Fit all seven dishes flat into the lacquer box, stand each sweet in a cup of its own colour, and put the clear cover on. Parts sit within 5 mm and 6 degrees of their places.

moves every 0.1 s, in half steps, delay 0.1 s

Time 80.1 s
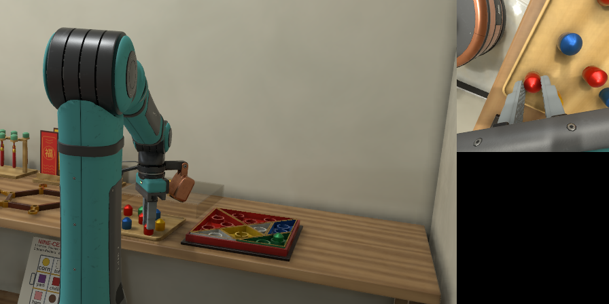C510 R457610575500600500457500590024

R499474497
R506450501
R518428504
R542426513
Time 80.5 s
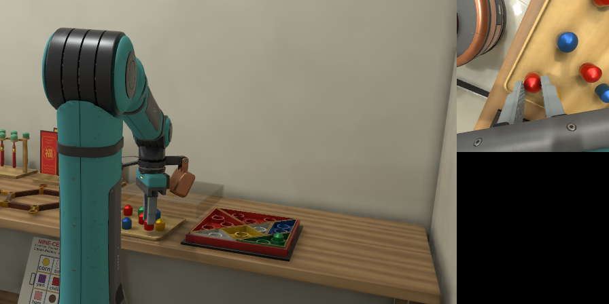C510 R458605576500600500457500590024

R572444525
R599470538
R617490547
R627496549
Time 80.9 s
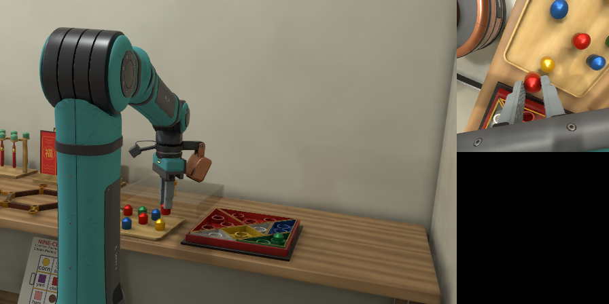C510 R469597580500600500457500590024

R633498550
R635498551
R635498551
R635498551
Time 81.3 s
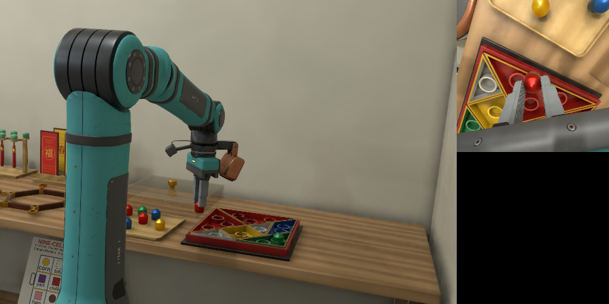C510 R491596589499600499457500590024

R633500550
R633500550
R633500552
R629504550
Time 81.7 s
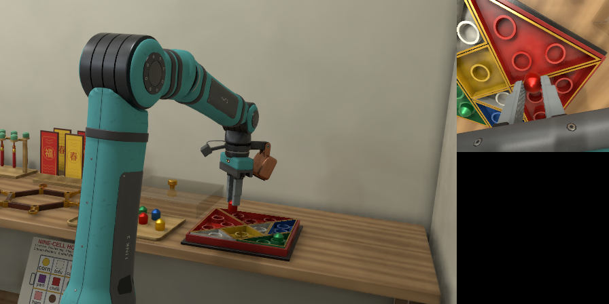C510 R513596597499600499457500590024

R624516547
R604530538
R578538528
R547532518
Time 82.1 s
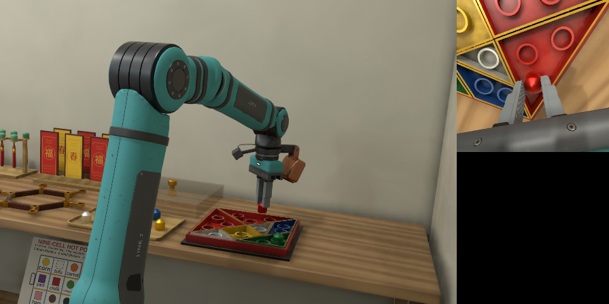C510 R533600605499600499457500590024

R523520508
hold
R501500498
hold
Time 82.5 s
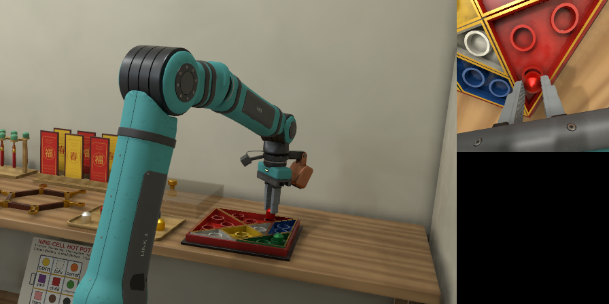C510 R537603607500600500457500590024

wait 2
R498502499
R498506499
R499510497
R499510497
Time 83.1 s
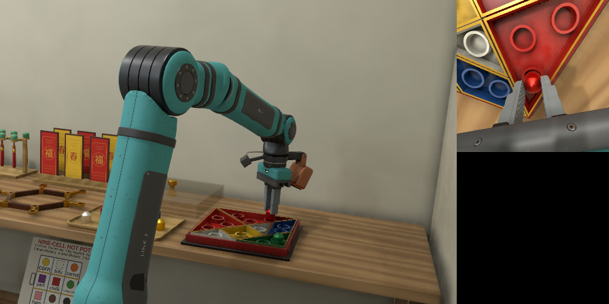C510 R537604607500600500457500590024

R499510497
R498510499
R498510499
R498510499
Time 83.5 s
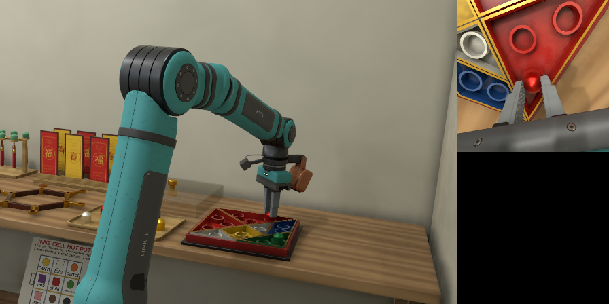C510 R537606607500600500457500590024

R501508498
hold
hold
R498498499
hold
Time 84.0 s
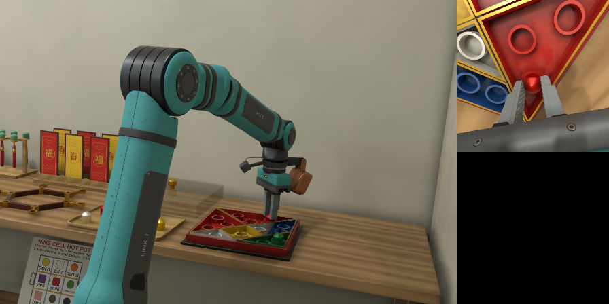C510 R537608607500600500457500590024

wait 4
R499498497500500500507
hold
hold
hold
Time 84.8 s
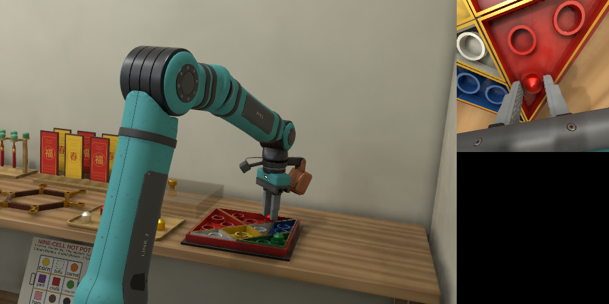C510 R537608607500600499457500590031

R501494498
R501480498
R496464498
R485454495
R466458488
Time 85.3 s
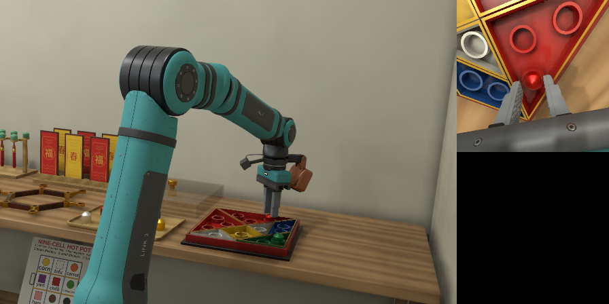C510 R537605607500600499457500590031

R434472480
R404484470
R378494462
R365496458
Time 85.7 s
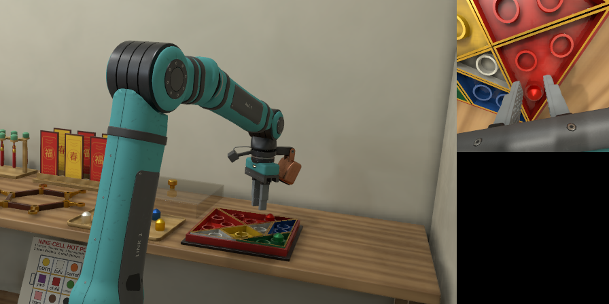C510 R526600604500600500457500590031

R359498457502500501500
R359500457
R357502457
R357506457
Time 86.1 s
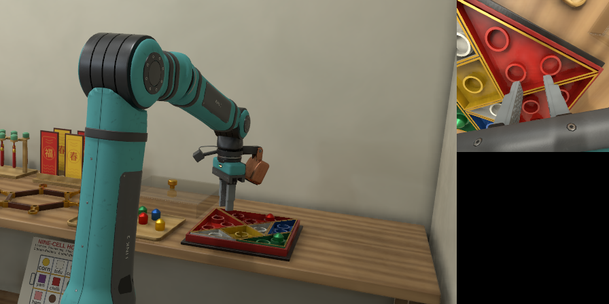C510 R506600598500600500457500590031

R357510457
R359512457
R365514458
R378512462
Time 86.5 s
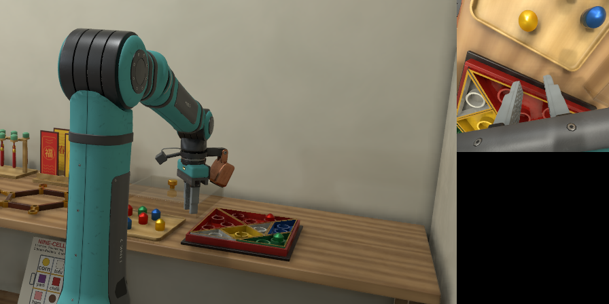C510 R479602590501600500457500590031

R405510471
R436506481
R466502488
hold
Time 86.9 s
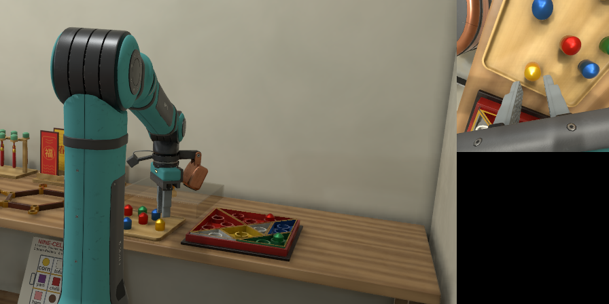C510 R464604585500600500457500590031

hold
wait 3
R500502500
R500508500
R501518498
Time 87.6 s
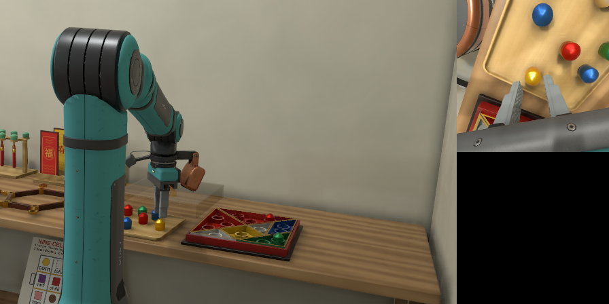C510 R463604585500600500457500590031

R499526497
R499524497
R499518497
R501508498
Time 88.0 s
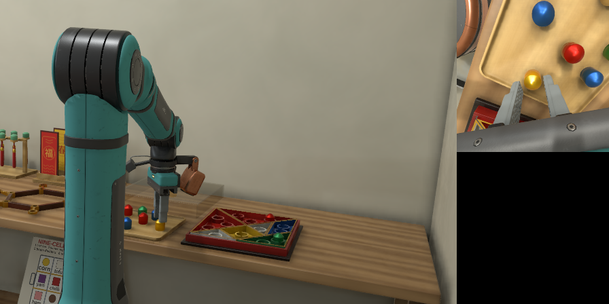C510 R463608585500600500457500590031

hold
hold
R501498498500500500497
R499498497500500500496
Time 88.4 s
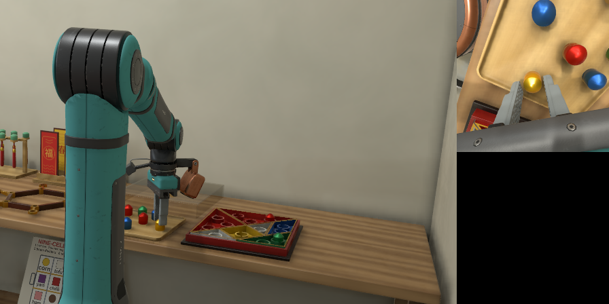C510 R463610585500600500457500590031

hold
R499498497500500500497
hold
R501498498500500500497
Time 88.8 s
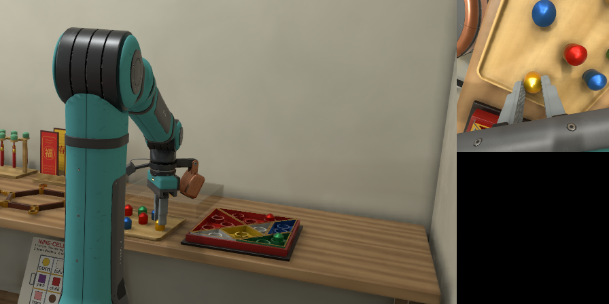C510 R463610585500600500457500590025

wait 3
R501490498
R501478498
R504460497
R509448495
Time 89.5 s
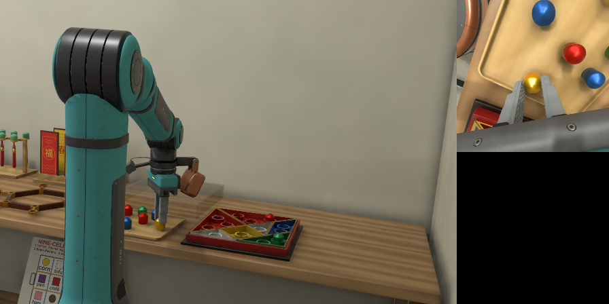C510 R463608585500600500457500590024

R531448490
R555454486
R588470478
R610484473
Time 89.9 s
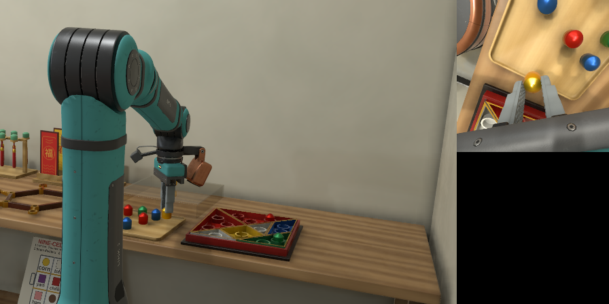C510 R469600584500600500457500590024

R628494468
R635498467
R637498467
R635498467
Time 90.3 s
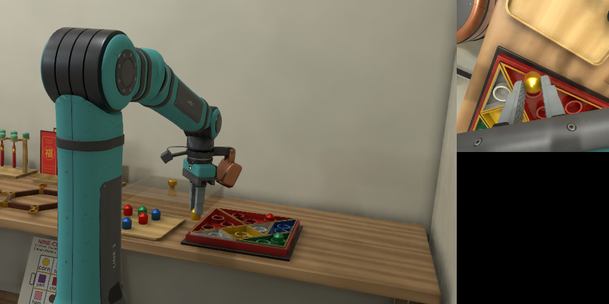C510 R487599580499600500457499590024

R630502469
R618508470
R593518476
R566526482
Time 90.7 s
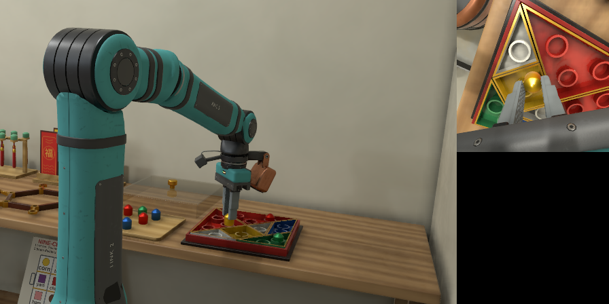C510 R510600574499600500457499590024

R536522490
hold
hold
hold
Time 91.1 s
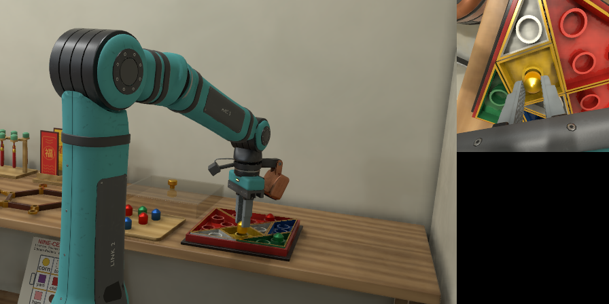C510 R517603573500600500457500590024

hold
R500502500
R498504499
R498508499
R499510497
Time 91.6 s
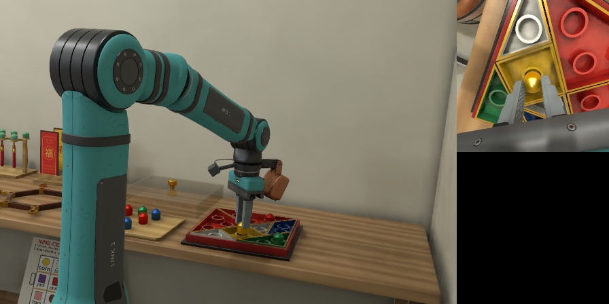C510 R517604573500600500457500590024

R501510498
R501510498
R498510499
R498512499
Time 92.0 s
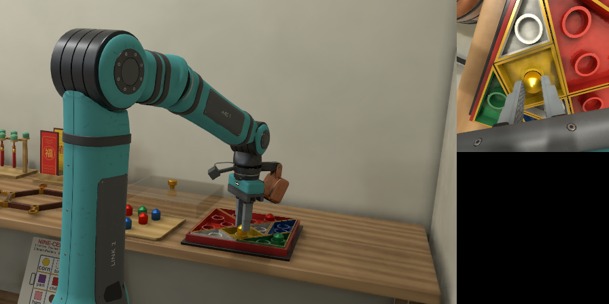C510 R517606573500600500457500590024

R498510499
hold
R499502497
hold
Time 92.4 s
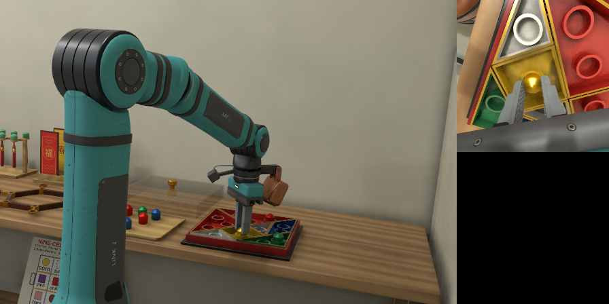C510 R517608573500600500457500590024

hold
R499500497500500500507
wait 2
R500498500
R500490500
R500474500
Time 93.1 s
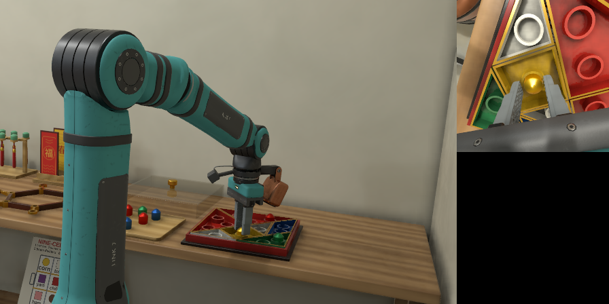C510 R517608573500600500457500590031

R492458503
R480448508
R456454523
R426470540
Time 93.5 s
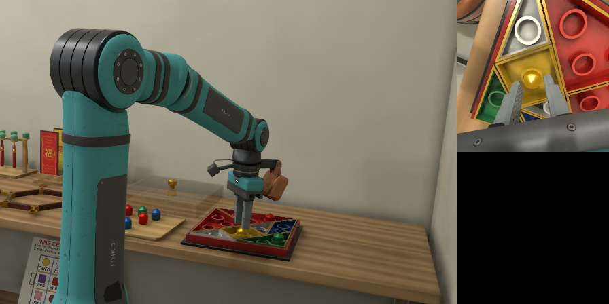C510 R516603573500600500457500590031

R398488556
R377498568
R368504573
R362508576
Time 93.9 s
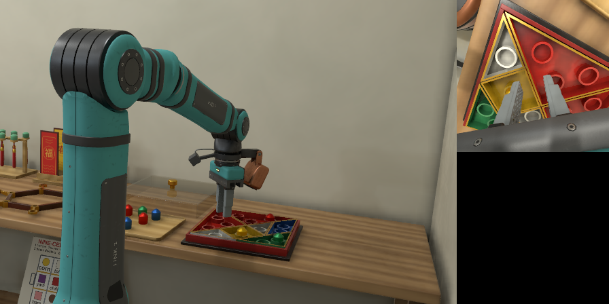C510 R502600581500600500457500590031

R362512576
R362516576
R366516574
R372516570
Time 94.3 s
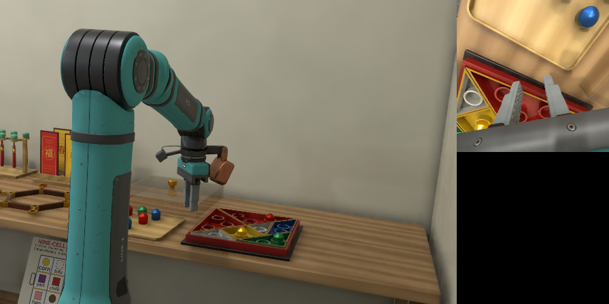C510 R479601594501600500457501590031

R392514560
R420510544
R450504527
hold
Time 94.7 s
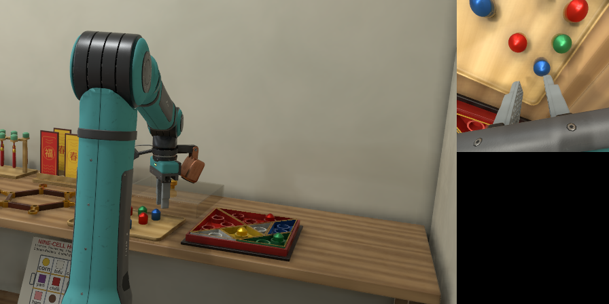C510 R461604605501600500457501590031

hold
hold
R501498498
hold
hold
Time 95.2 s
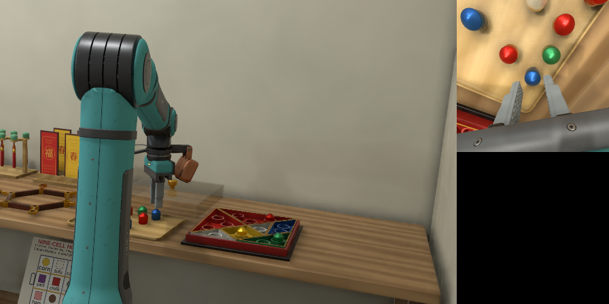C510 R457604607500600500457500590031

hold
hold
R502496496
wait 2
R502502496
R501508498
R501518498
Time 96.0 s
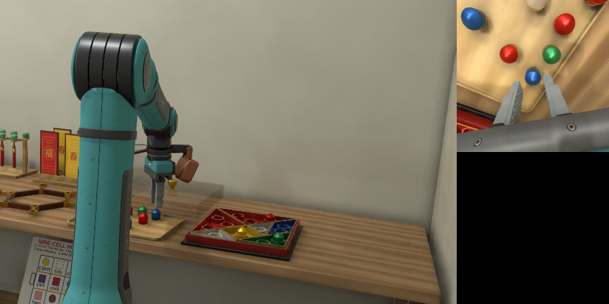C510 R458604606500600500457500590031

R501524498
R502524496
R502518496500500500497
hold
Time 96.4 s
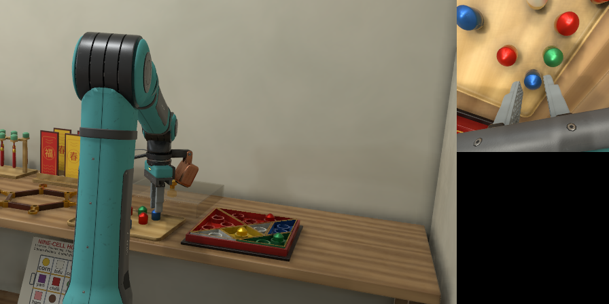C510 R458608606500600500457500590031

R499502497500500500497
hold
R499498497500500500497
hold
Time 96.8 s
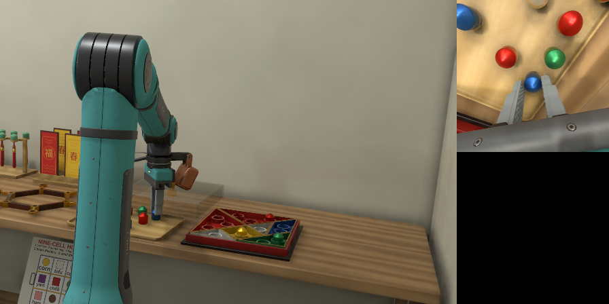C510 R458610606500600500457500590026

R501494498
R501480498
R504464497
R515444496
R534436494
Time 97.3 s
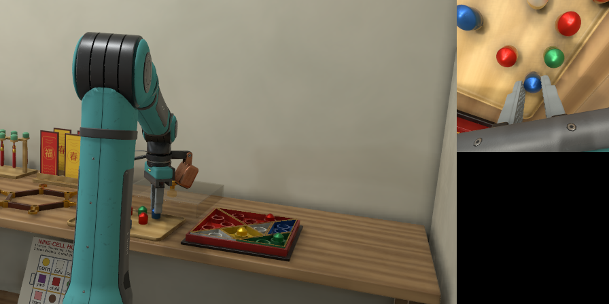C510 R458608606500600500457500590024

R568450488
R601470484
R631488480
R648496477
